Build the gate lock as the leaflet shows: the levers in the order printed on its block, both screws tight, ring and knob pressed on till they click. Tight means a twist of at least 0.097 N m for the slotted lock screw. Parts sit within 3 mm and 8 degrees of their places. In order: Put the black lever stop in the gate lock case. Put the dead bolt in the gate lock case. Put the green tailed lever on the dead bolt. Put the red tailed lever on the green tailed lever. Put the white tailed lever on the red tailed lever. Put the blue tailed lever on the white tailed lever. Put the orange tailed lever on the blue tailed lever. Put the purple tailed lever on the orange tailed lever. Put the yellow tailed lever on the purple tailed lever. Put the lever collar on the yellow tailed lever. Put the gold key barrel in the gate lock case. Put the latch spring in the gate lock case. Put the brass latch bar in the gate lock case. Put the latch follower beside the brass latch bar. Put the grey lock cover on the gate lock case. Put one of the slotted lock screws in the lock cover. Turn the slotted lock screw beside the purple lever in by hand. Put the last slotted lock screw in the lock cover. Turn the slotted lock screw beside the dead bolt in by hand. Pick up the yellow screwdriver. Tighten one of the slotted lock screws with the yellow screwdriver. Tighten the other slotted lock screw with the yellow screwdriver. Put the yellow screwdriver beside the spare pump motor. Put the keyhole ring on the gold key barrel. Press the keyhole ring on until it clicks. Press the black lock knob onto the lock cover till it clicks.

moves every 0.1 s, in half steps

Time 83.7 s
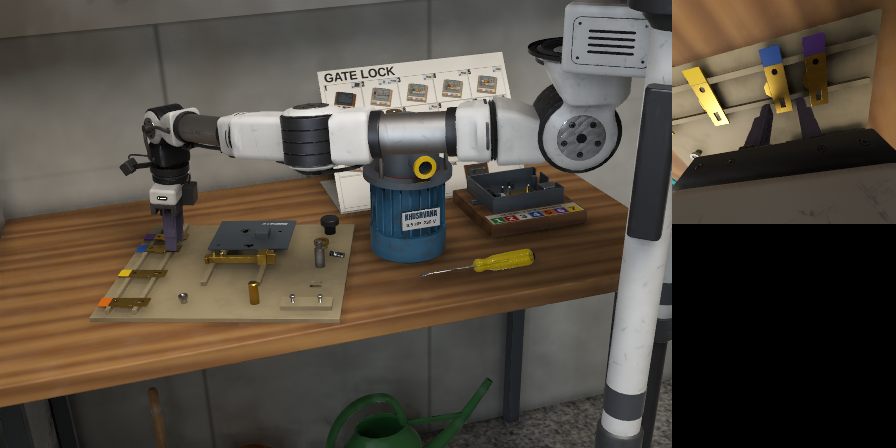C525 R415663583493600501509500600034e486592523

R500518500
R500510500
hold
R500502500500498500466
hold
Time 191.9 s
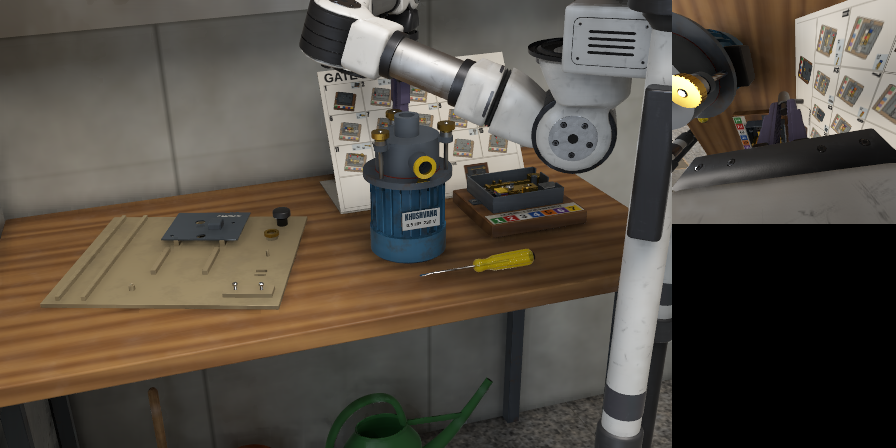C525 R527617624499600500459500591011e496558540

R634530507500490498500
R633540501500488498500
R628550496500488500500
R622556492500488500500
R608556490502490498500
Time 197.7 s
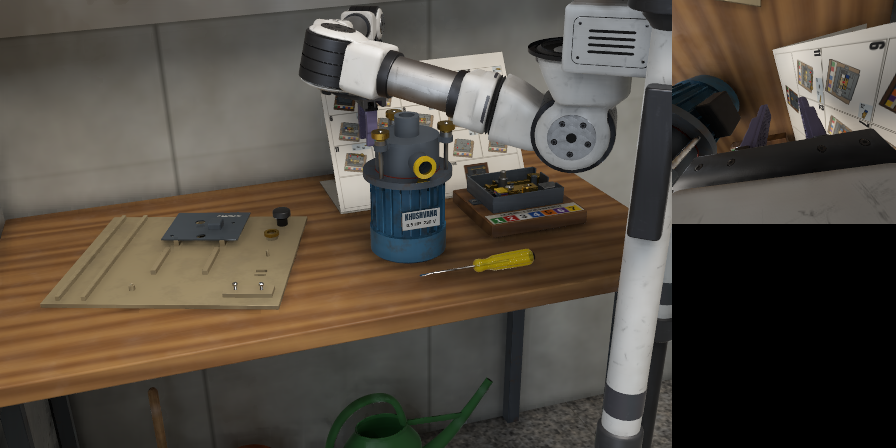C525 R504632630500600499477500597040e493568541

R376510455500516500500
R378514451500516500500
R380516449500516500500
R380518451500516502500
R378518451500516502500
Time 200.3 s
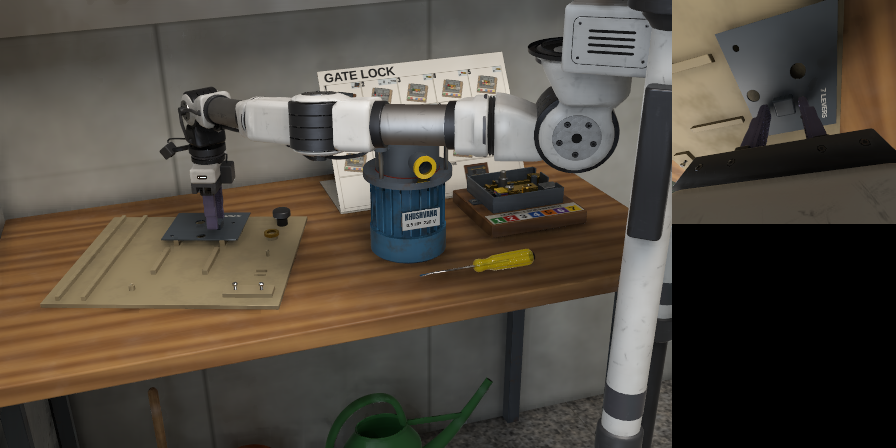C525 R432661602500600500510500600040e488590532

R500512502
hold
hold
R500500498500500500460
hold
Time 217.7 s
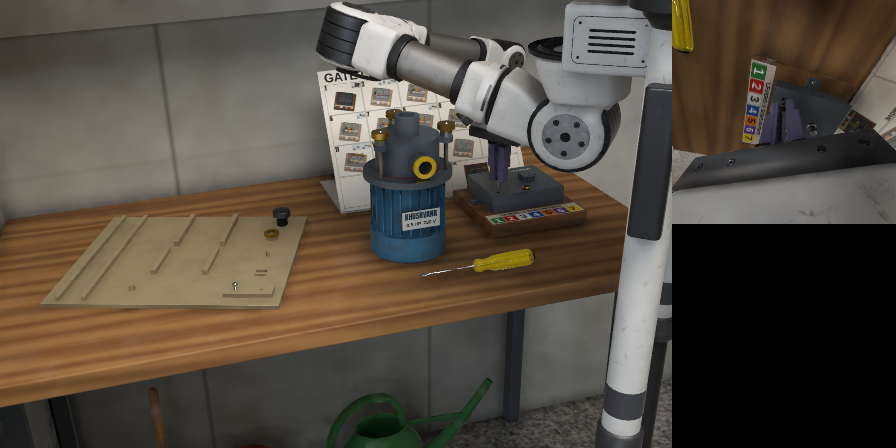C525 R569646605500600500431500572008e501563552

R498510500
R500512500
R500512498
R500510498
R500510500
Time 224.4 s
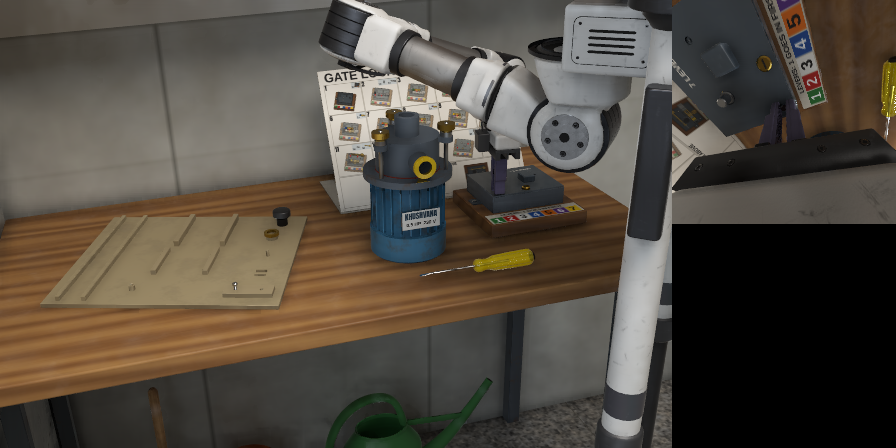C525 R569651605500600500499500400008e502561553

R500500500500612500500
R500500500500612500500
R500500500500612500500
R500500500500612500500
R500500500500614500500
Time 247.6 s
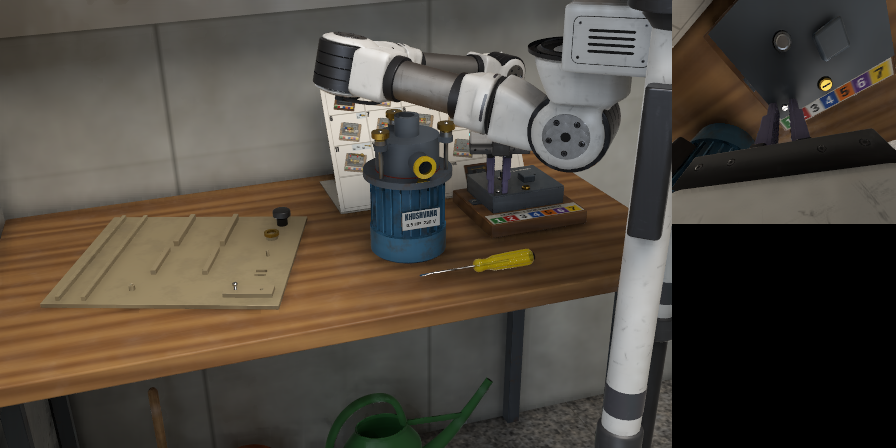C525 R569651605500600500600500498015e499573553

R500500500500398500500e500502500
R500500500500396500500
R500500500500396500500
R500500500500396500500
R500500500500398498500
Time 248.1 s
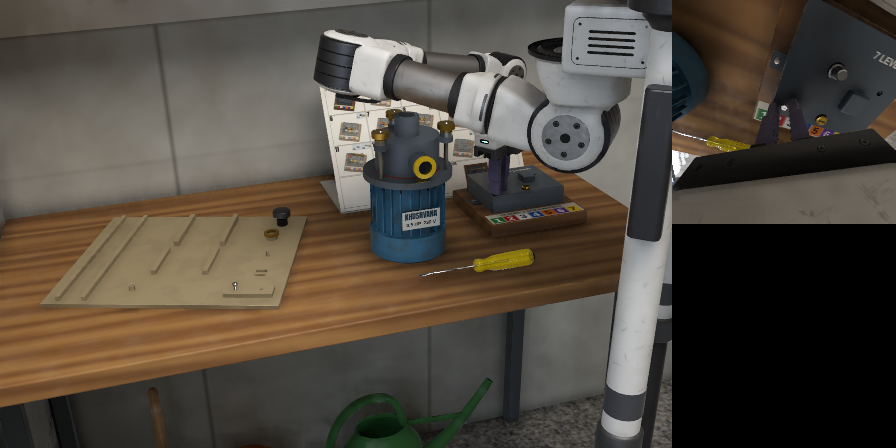C525 R569651605499600500559500581015e499572553

R500500500500404498485
R500500500500438500500
hold
hold
hold
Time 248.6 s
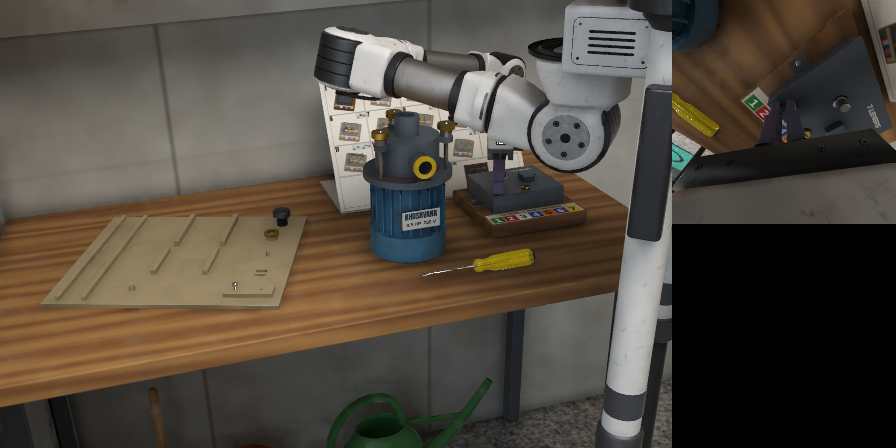C525 R569651605500600500517500599008e499571553

hold
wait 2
R500500500500546500500
R500500500500592500500
R500500500500612500500
R500500500500612500500
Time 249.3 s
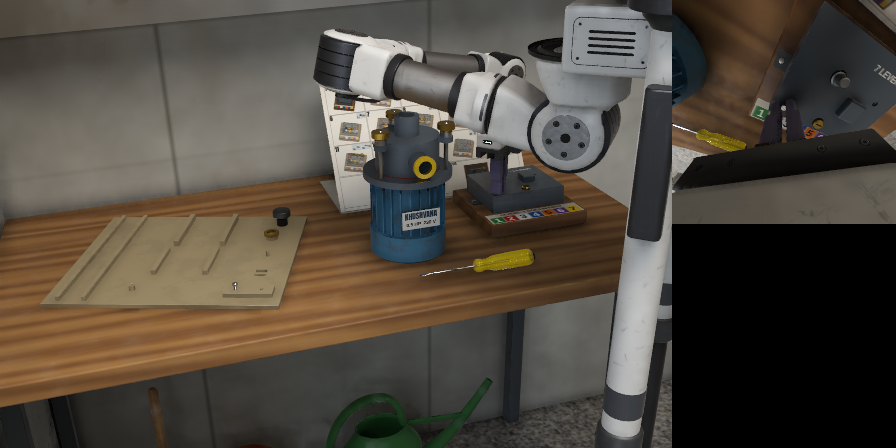C525 R569651605500600500565500576008e499572553

R500500500500612500500
R498500500500608500500
R500500500500458500500
hold
hold
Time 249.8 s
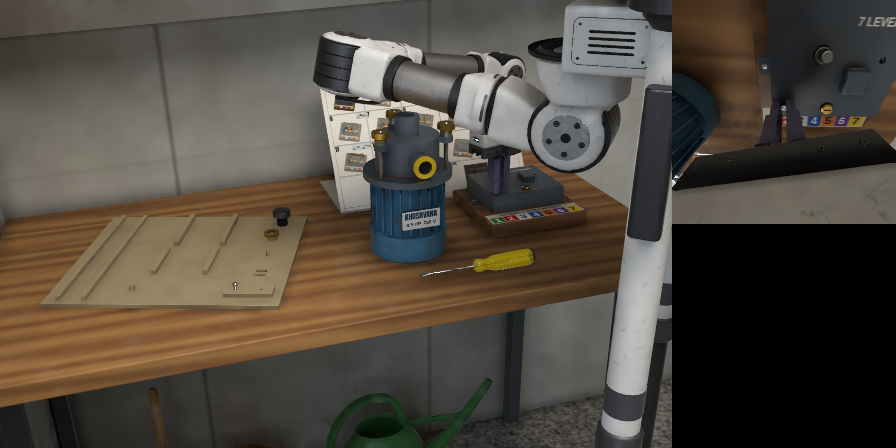C525 R569651605500600500583500555008e499573553

hold
R500500500500500500500
R500500500500500500510
R500500500500500500507
hold
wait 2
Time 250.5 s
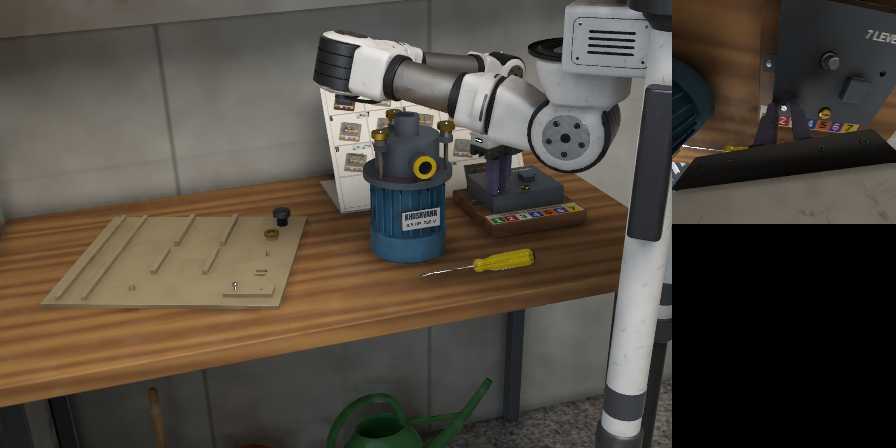C525 R569651605500600500580500559015e499573553

hold
hold
hold
R500478500
R500452500500500500504
R494430505500498500500
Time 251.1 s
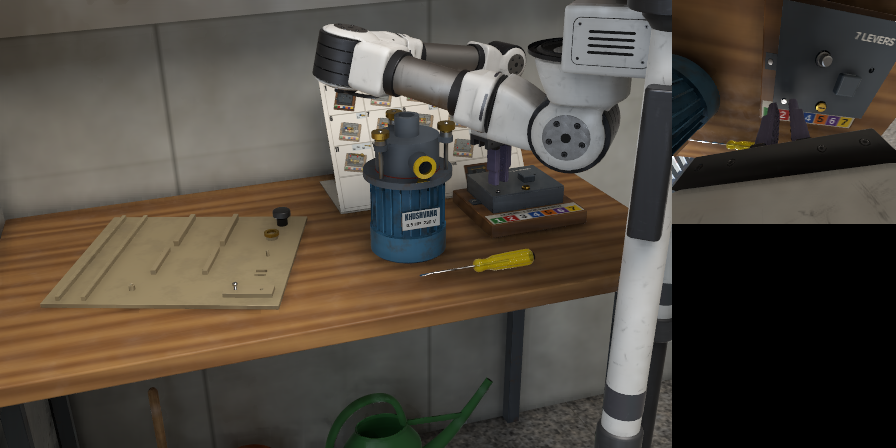C525 R569645605500600500580500559015e499570552

R485418512500492500500
R461410531500482500500
R437412547500472500500
R415420554500466500500
R403430553500464500500
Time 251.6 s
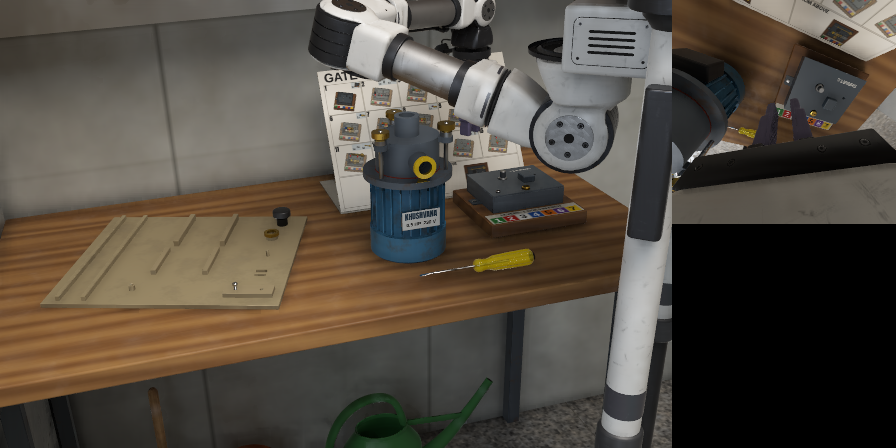C525 R554622615500600500565500576019e498560546

R390444544500462500500
R381458535500462500500
R376472522500460500500
R372482508500460502500
R372494488500458502500
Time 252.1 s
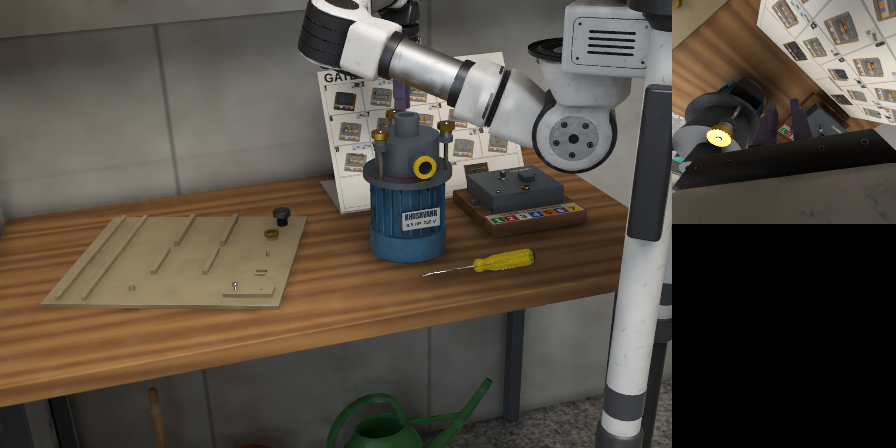C525 R521613621500600500534500594019e495558537

R374504470500456500500
R380514453500456500500
R388520438500456502500
R399526423500458502500
R408532412500458500500
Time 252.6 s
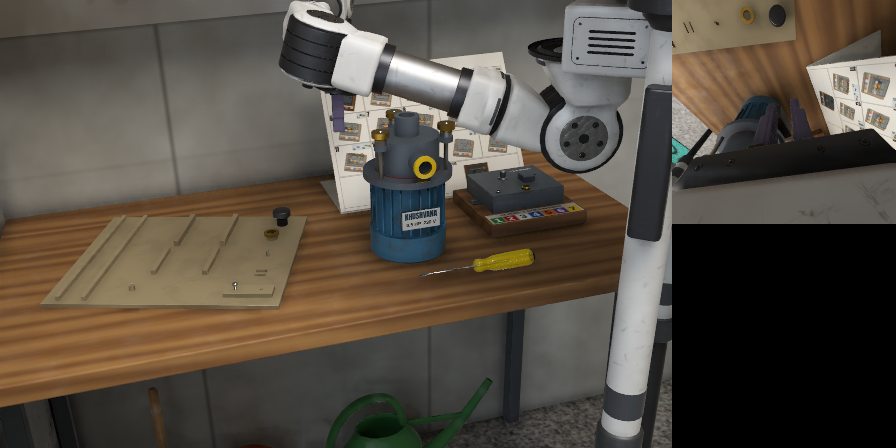C525 R491618605500600500493500600019e489559518

R417536405500458500500
R424536400500460500500
R430536395500460500500
R432538393498460500500
R434538393498460500500
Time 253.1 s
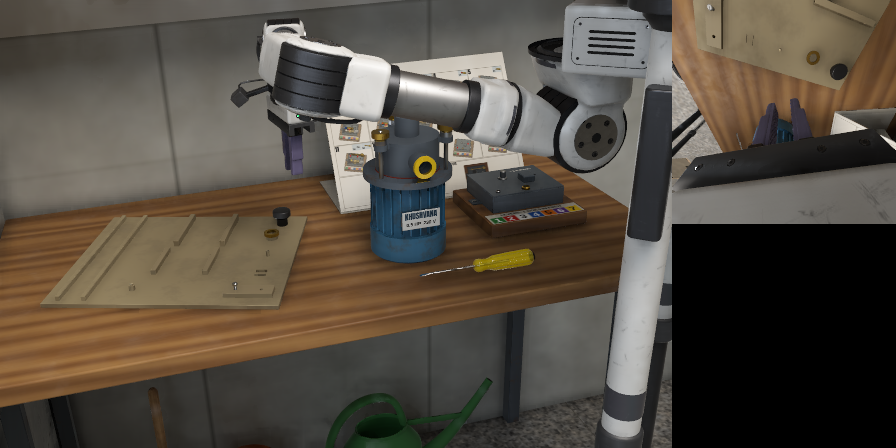C525 R472628578500600500457500590019e488562492

R436538392500460500500e517506416
R434540393500458500500
R434540395500458500500
R434540397500460500500
R437542402498462500500
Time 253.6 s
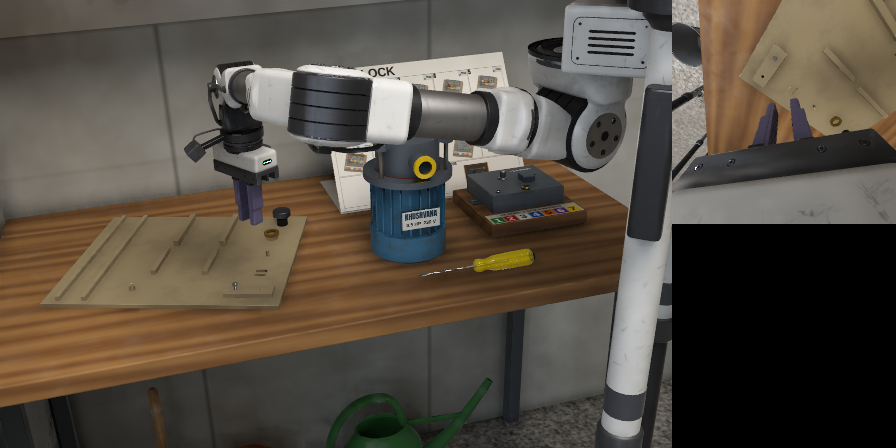C525 R456638552500600500429500570019e493566471

R452554429498472500500
R471566457500484500500
R488564481500492500500
R497550494
R500528500
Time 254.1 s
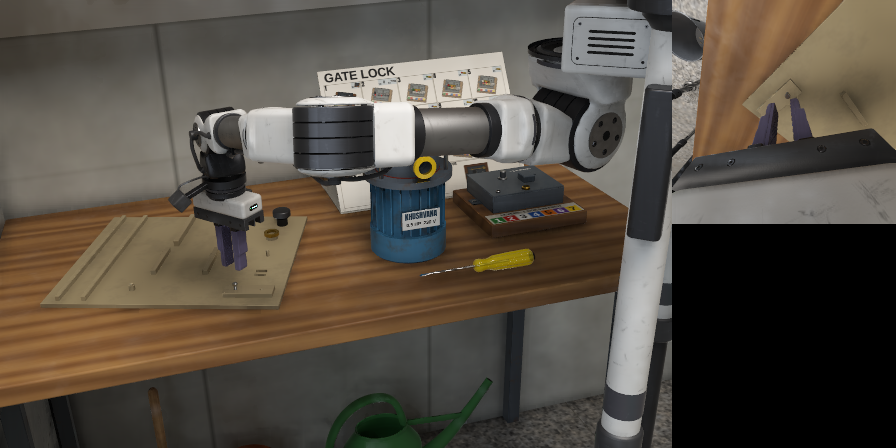C525 R449653541501600500419501558019e494574466

hold
hold
hold
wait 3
R498516502
R494532505500500502500
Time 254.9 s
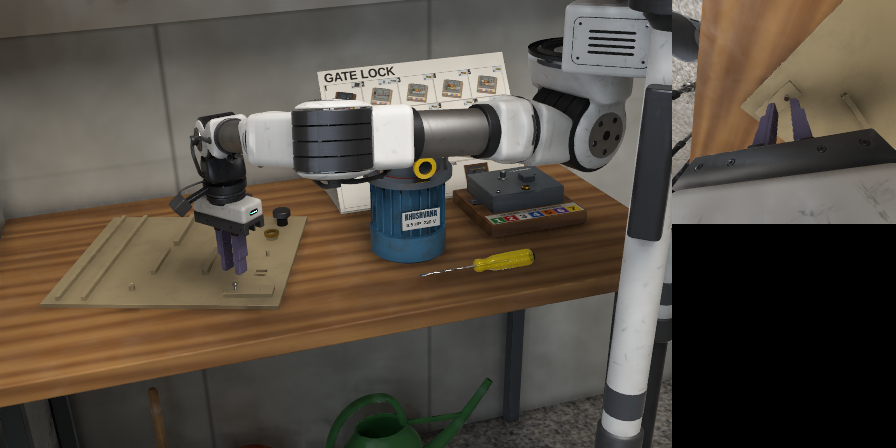C525 R449656541500600500419500559019e493575466

R495534507
R496526504
R500522502
R500518500
R500510500
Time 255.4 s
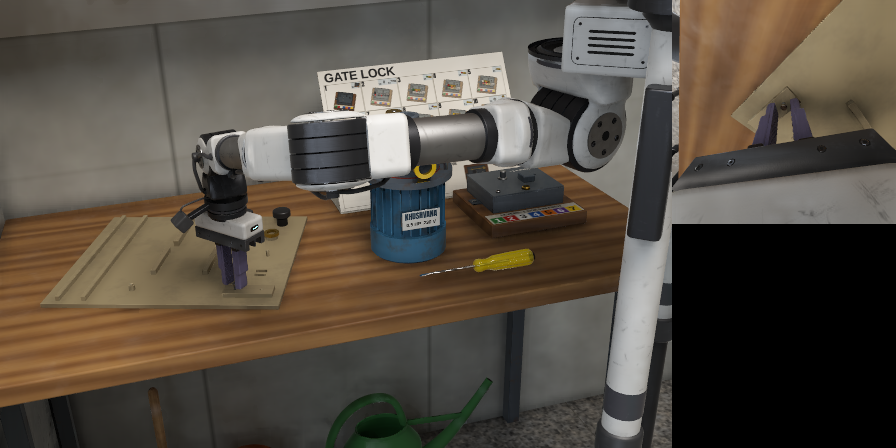C525 R448663542500600500419500559019e492578468

hold
hold
R500500500500500500481
hold
hold
hold
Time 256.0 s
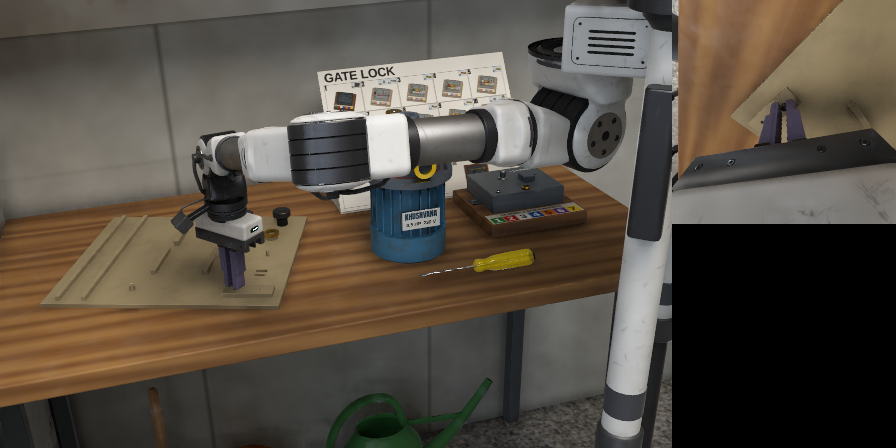C525 R448663542500600500419500559009e492579468

hold
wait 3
R500482500
R500460500
R500434500
R505416506
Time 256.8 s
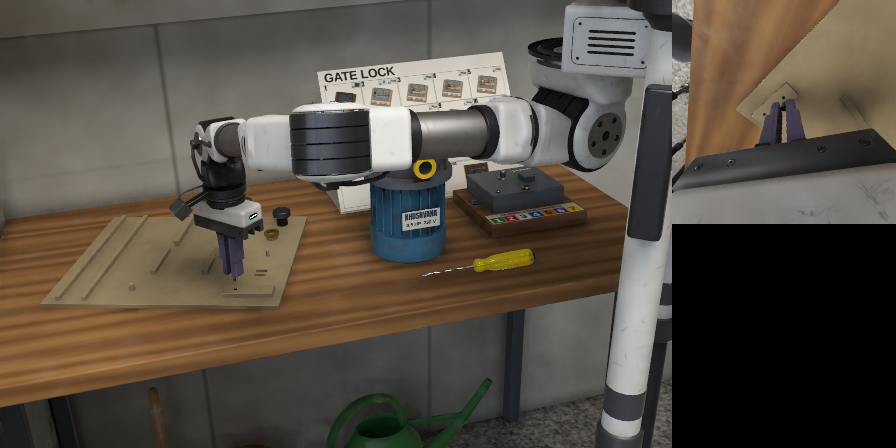C525 R448655542499600500419500559008e493574467

R518406532500502500500
R531410561
R544428588500502500500
R554446605500504498500
R557456612
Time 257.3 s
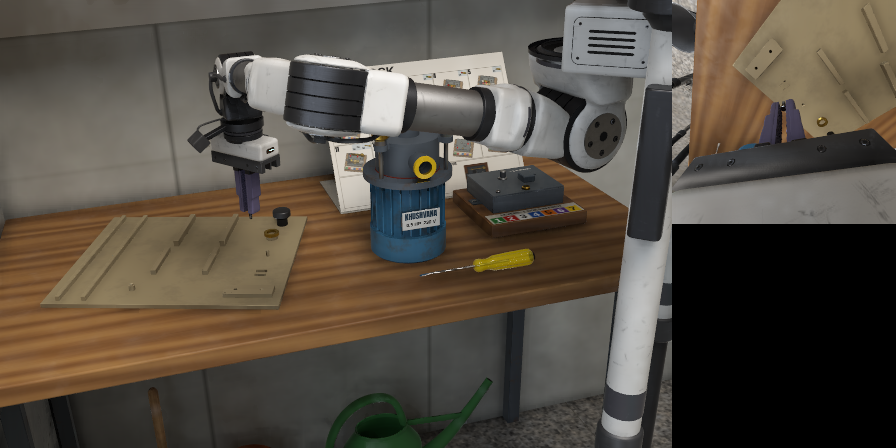C525 R457634559499600500420500560008e491563477

R555456613500504500500
R559458610
R563460610
R566464607502504500500
R572466605
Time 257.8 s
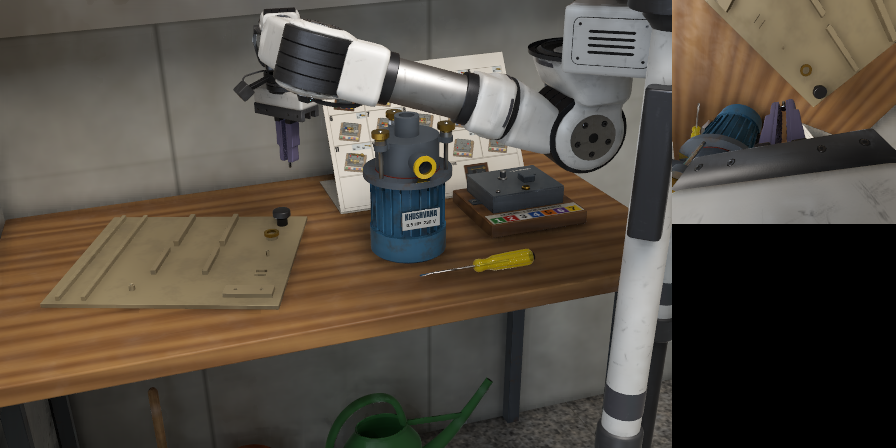C525 R473623589500600500422500563008e488558501

R580470600500504500500
R589474595500504500500e506500588
R598482586e505514582
R605488577500504500500e511510579
R612494568e518498574
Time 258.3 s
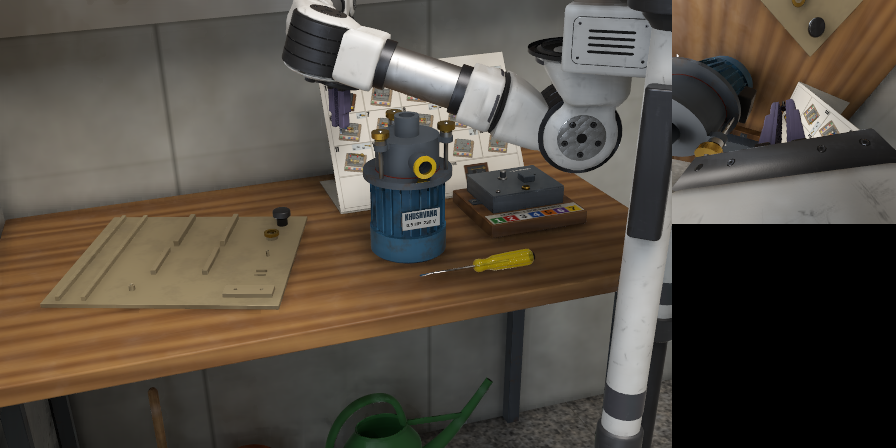C525 R494617612499600500424500564008e491558524

R617502557502504500500e522494570
R622510547
R625516536500504498500
R628524526500504498500
R627530518
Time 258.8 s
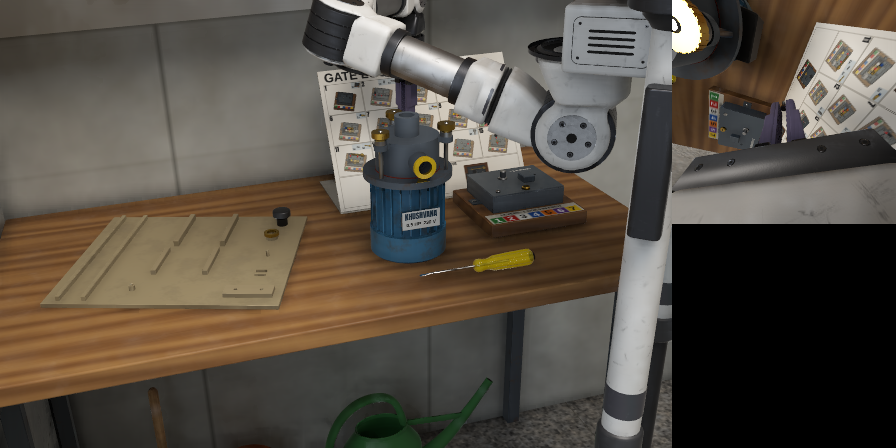C525 R530620626499600500426500567008e497557542

R626534510500504500500
R627538504
R625542500500504498500
R625544498
R622546496500504500500
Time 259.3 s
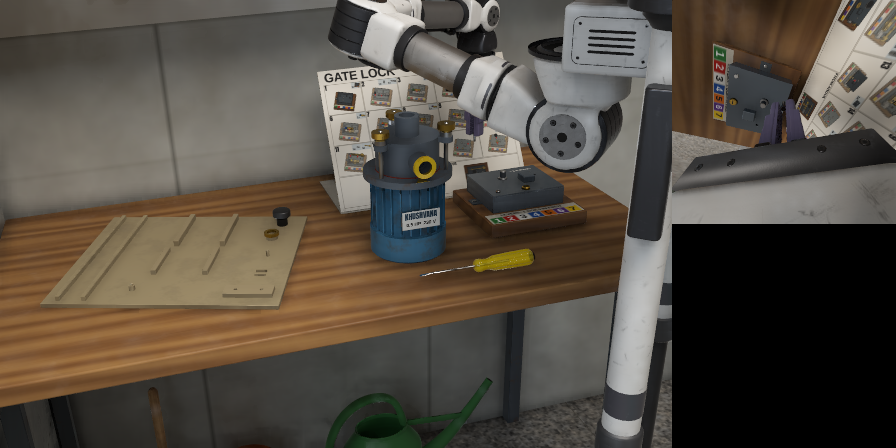C525 R564630627500600500428500569008e507560559

R620548497
R613546499502502498500
R597542499502502498500
R562540499
R528536501500502500500
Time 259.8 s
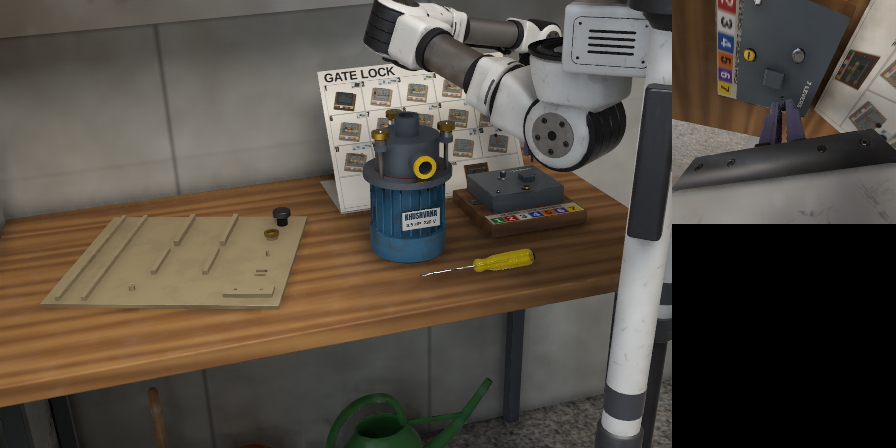C525 R591643627499600500430499571008e520565574

R506522501
hold
R500500500
hold
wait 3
R500502500
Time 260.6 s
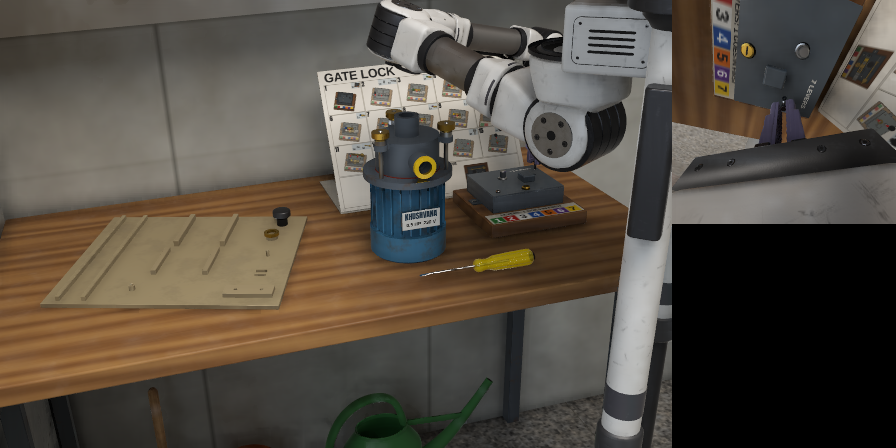C525 R592645627499600500430500572008e521566575

R498506500
R498510500500498500500
R500512500
R500512500
R500510500
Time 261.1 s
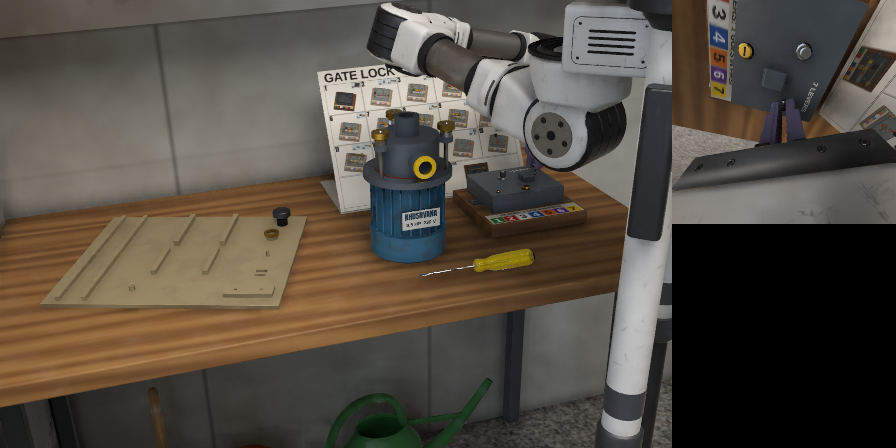C525 R591648627499600500430500571008e521568575

R500510500
R500512498
R500512498
R500510500
R502508500
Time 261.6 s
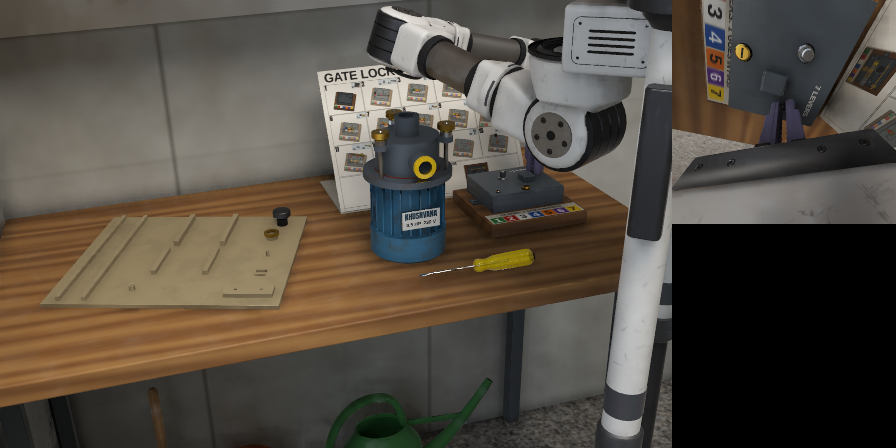C525 R591651626499600500430500571008e521569576

hold
hold
hold
R500500500500550498500
R500500500500598498500
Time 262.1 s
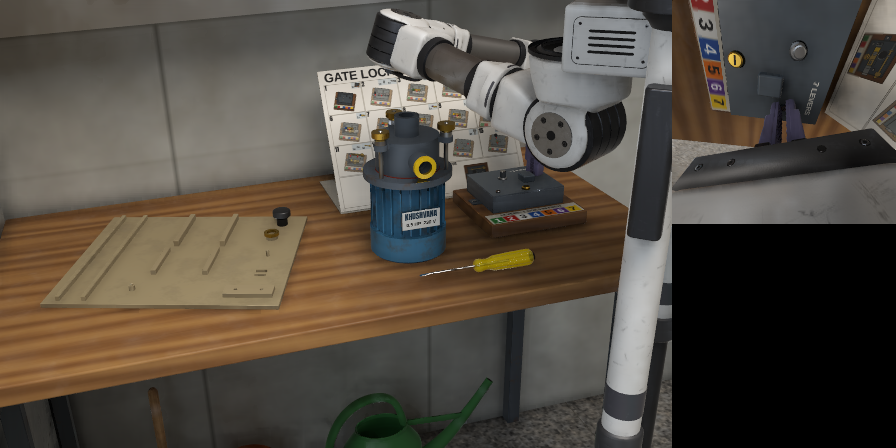C525 R591651626500600500449500586008e521570576

R500500500500616500500
R500500500500618500500
R500500500500618500500
R500500500500618500500
R500500500502618500500
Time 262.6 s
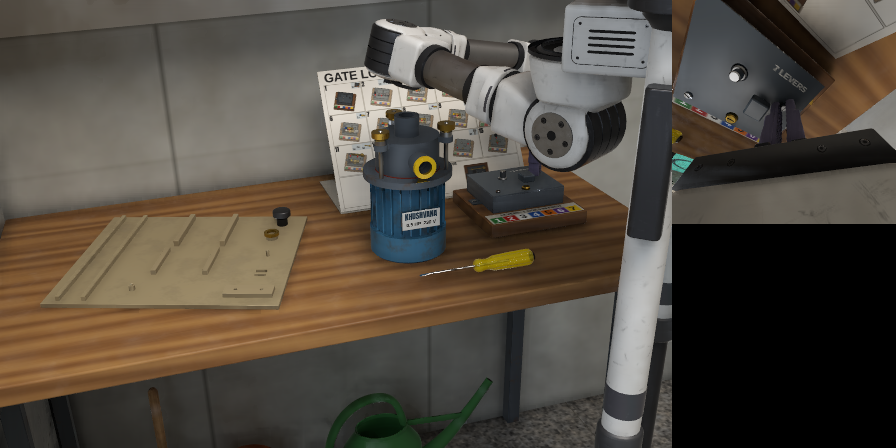C525 R591651626500600500553500585008e520574576

R500500500502620500500
R498500500500620502500
R498500500500618502500
R498500500500618502500
R498500500500618502500
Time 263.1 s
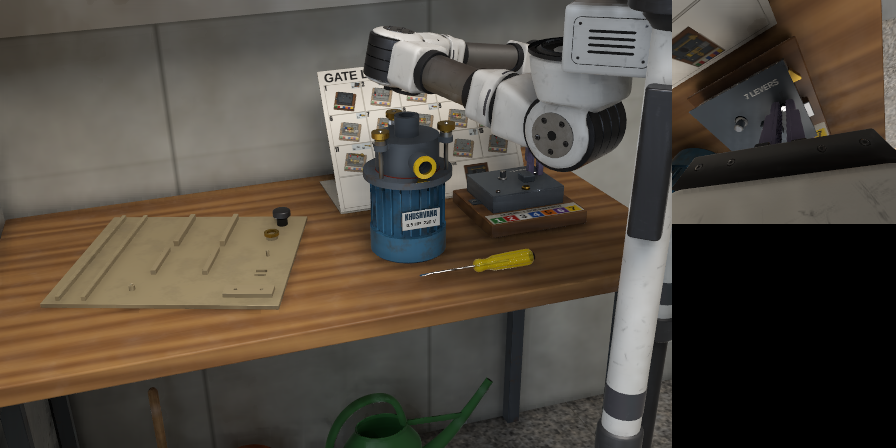C525 R591651626500600500600500492008e519576576

R498500500500618500500
R498500500500612500510
R498500500502570500507
R498500500502526500500
hold
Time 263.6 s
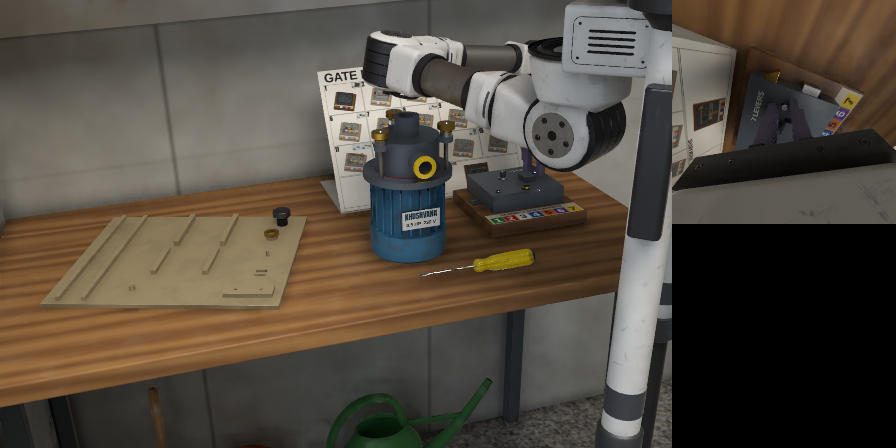C525 R591651626501600500575500433018e518578575

R500498500500498502500
R502486502500484502500
R502474502500464500500
R502480500500428498500
R500492498498398498500
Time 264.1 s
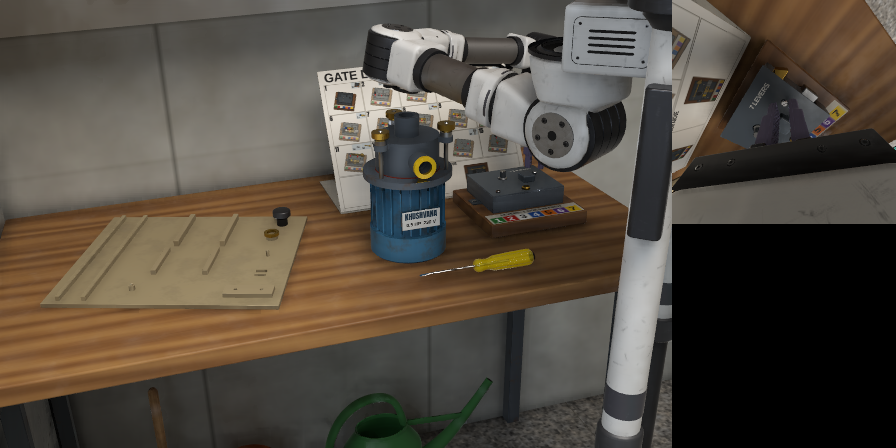C525 R591648626500600500594500467015e518575575

R500500500498384500500
R500500502500380500500
R500500500500380500500
R500500498500380498500
R500500500500380498500
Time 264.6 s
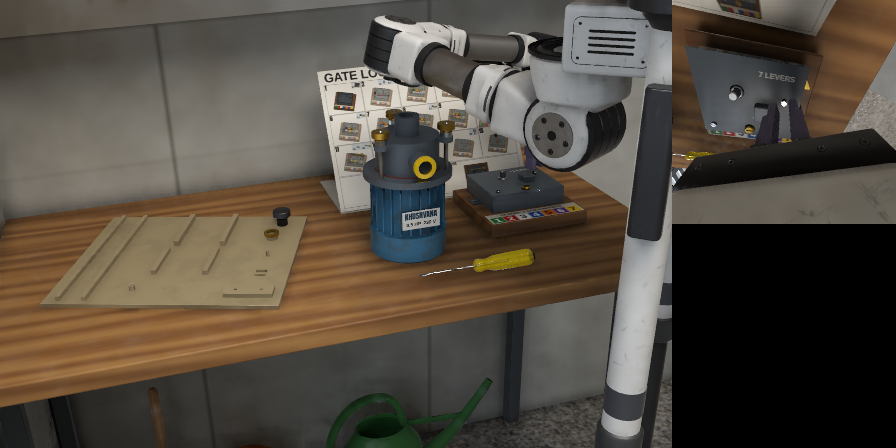C525 R591648626500600500572500569015e519572575

R500500500500380500500
R500500500500380500500
R500500500500380498500
R500500500500380498500e506480499
R500500500500380500500
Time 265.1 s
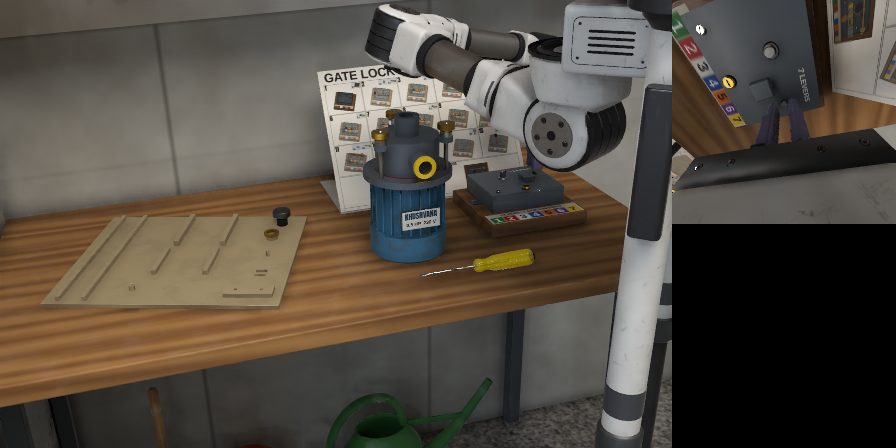C525 R591648626500600500470500595015e520568575

R500500500500380500500
R500500500500380498500
R500500500500380498500
R500500500500380500500
R500500500500380500500
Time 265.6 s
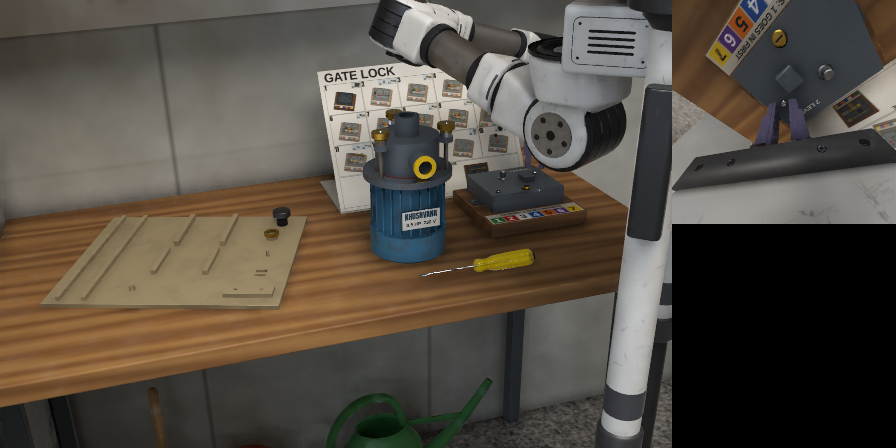C525 R591648626500600500401500515015e522563575

R500500500500380500500
R500500500500380498500
R502498500500380498500e500496498
R500498500500380500500
R500500500498380500500e504492500
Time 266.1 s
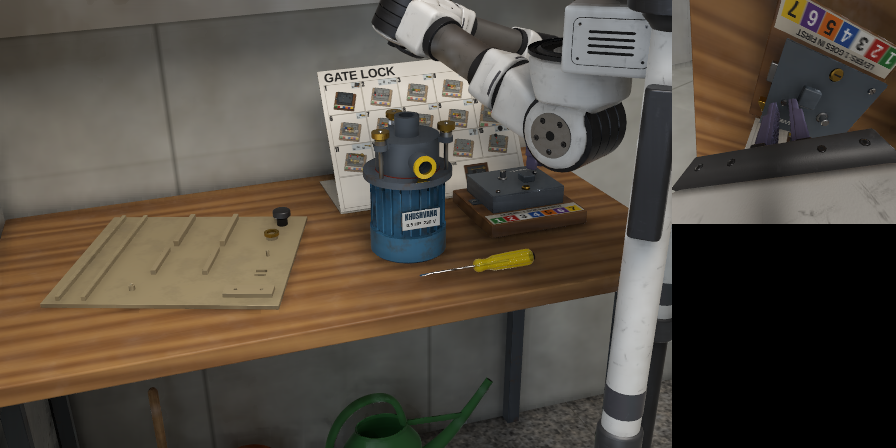C525 R591648626500600500443500418015e524559575

R500500500500380500500e496508500
R500504500500386500500
R500516500500414498500
R500524500500446500485
R500520500500474500500
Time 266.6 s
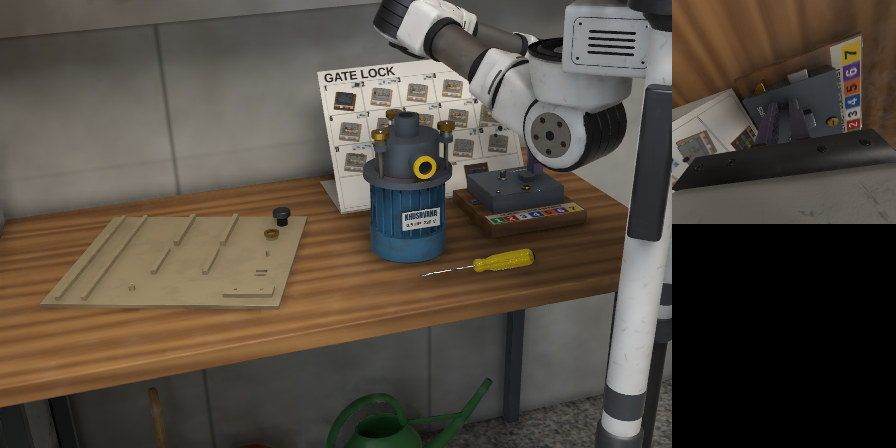C525 R591651626500600500517500402015e524560575

hold
hold
hold
hold
hold
hold
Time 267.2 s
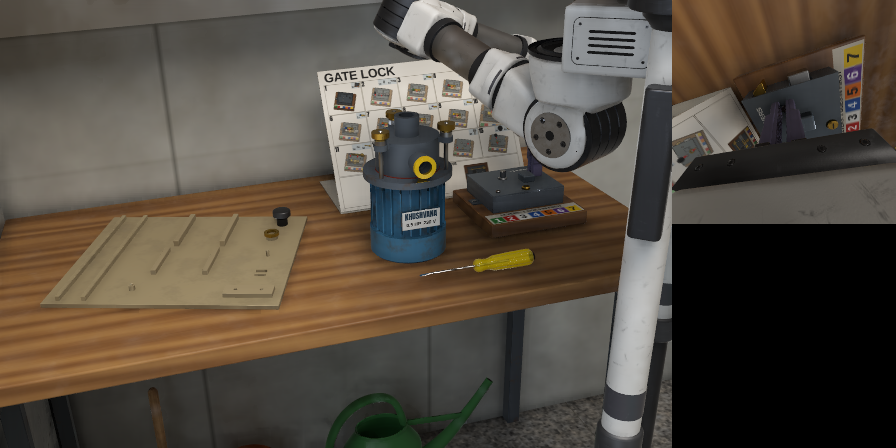C525 R591652626500600500518500402008e524560576

R500500500500548500500
R500500500500596500500
R500500500500614500500
R500500500500616500500
R500500500500616500500
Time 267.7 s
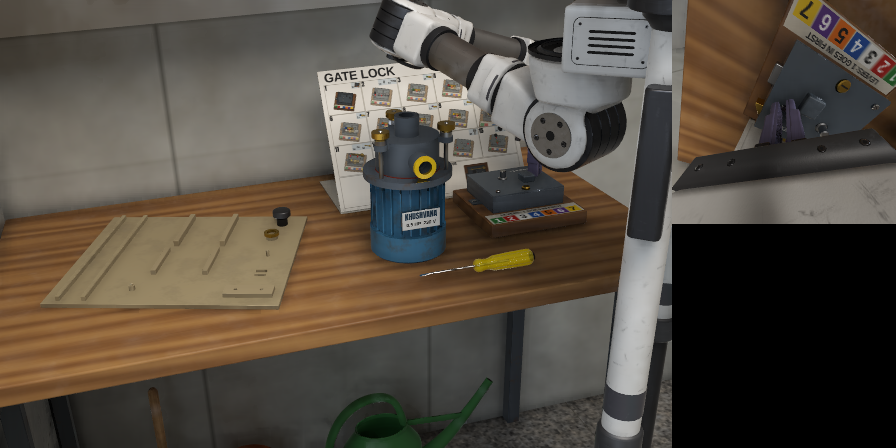C525 R591652626500600499436500423008e523564576

R500500502500616500500
R500500502502616500500
R500500502502616500500
R500500502502616500500
R500500502500616500500
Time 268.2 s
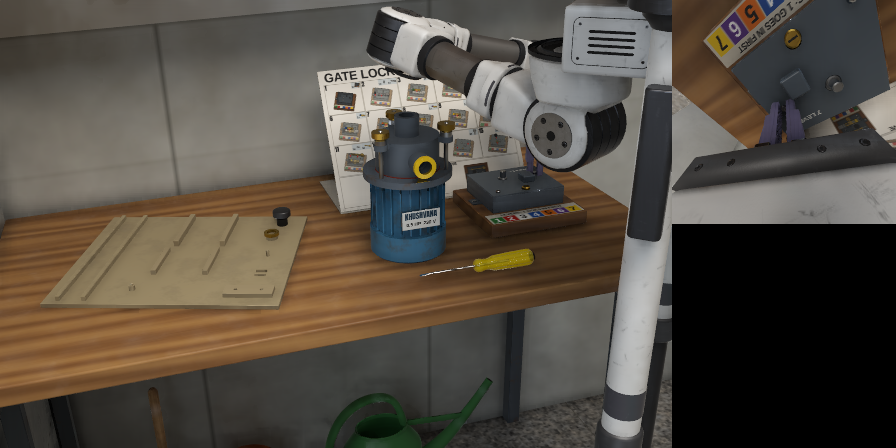C525 R591652626500600500402500520008e521569576

R500500502502616500500
R500500502502616500500
R500500502502616500500
R500500502500616500500
R500500502500616500500
